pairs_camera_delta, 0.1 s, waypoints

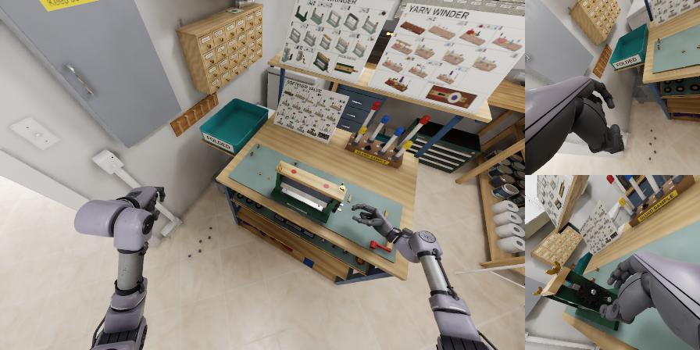R 407 166 765, -94 -15 32, 34 -64 69, 39, tips 15 19 124, 23 73 125, 5 74 125, -11 40 66, -27 38 59. L -357 112 607, -3 54 84, 14 84 -53, 17, tips 16 -24 108, 23 -69 110, 5 -44 74, -11 -40 66, -27 -38 60. Base. Head 0 55. Camera 852, 0 -57 -82

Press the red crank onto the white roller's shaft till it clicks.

R: position x=+10 y=+8 z=-6 rotation rx=+3.5 ry=+0.9 rz=-9.2 grip=-2 thumb thumb_x=+0 thumb_y=+0 thumb_z=+0 index index_x=+0 index_y=+0 index_z=+0 middle middle_x=+0 middle_y=-1 middle_z=+0 ring ring_x=+0 ring_y=-1 ring_z=+0 little little_x=+0 little_y=+0 little_z=+0 | L: position x=+0 y=+0 z=+0 rotation rx=+0.3 ry=+0.5 rz=-0.2 grip=+1 thumb thumb_x=+0 thumb_y=+0 thumb_z=+0 index index_x=+0 index_y=-1 index_z=+0 middle middle_x=+0 middle_y=+0 middle_z=+0 ring ring_x=+0 ring_y=+0 ring_z=-1 little little_x=+0 little_y=+0 little_z=+0 | base forward=+0 left=+0 turn_left=+0.0 | head pan=+0.2 tilt=+0.0
